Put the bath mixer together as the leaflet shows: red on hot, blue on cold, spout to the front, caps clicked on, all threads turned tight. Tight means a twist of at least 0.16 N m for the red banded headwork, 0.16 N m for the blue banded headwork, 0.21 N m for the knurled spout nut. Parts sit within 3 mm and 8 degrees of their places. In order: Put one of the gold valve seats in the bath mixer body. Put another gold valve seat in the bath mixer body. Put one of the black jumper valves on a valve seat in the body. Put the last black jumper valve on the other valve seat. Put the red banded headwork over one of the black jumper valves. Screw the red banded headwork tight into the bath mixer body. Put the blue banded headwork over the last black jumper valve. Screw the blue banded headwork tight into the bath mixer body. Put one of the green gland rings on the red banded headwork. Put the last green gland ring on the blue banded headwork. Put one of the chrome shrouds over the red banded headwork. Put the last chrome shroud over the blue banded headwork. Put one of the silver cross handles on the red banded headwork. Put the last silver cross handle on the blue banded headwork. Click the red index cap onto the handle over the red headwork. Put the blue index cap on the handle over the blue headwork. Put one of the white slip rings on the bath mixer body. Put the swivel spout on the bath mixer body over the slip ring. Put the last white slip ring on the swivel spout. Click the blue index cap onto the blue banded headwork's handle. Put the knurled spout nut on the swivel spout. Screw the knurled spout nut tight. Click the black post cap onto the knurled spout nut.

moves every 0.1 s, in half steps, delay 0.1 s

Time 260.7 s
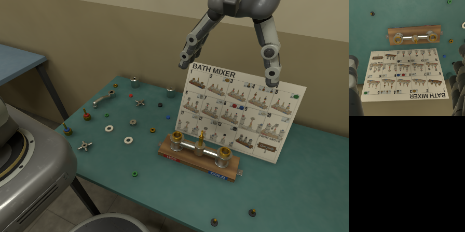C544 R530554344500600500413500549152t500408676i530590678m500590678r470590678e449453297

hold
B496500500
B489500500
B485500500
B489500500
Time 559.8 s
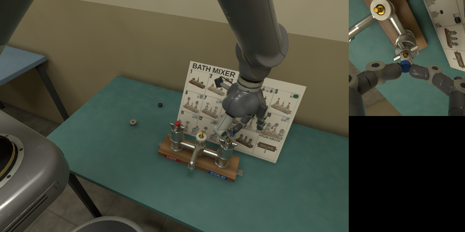C544 R548616351499600499582501557010t500480658i530602673m500514660r470595676e487480313

hold
Ri500497501
Rt500506497i500498501m500490495r500501499
R500506500t500509496m500486493
R497514501t500509495m500486492
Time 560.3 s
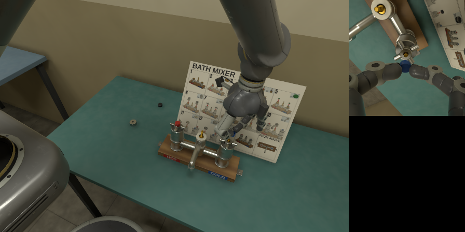C544 R548616351499600499582502557010t500480658i530597675m500513660r470595676e487480313

R497524503501500498500t500510495i500499500m500485492
R496528505i500499500r500499500
R497524503
R498518499
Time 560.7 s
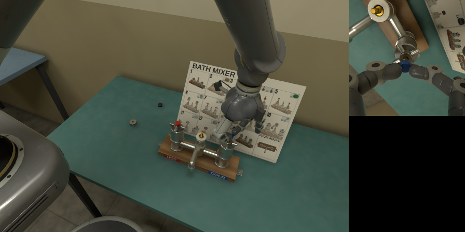C544 R547621352499600499582501557009t500480658i530595676m500513660r470595676e489482314

R500514500
R500512500
hold
hold
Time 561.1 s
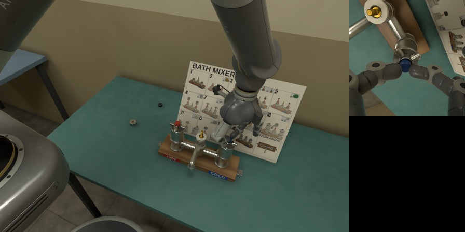C544 R547624352499600499582501557009t500481658i530595676m500513660r470594676e490484315

hold
R500506500
R500510500
R500514500
R500516500
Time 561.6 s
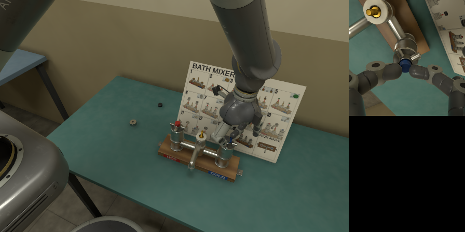C544 R547624352500600499582500557009t500480658i530595676m500513660r470594676e490484315

R500518500
R498518499e510510497
Re508508497
hold
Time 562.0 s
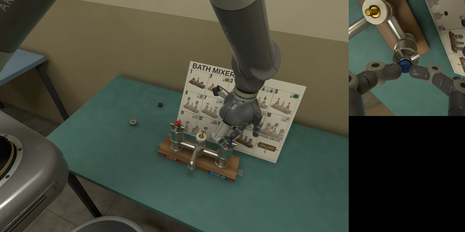C544 R547625352500600500582500557010t500480657i530595676m500513659r470594676e491484314

R498512499
R498508499
R498504499
R498500499
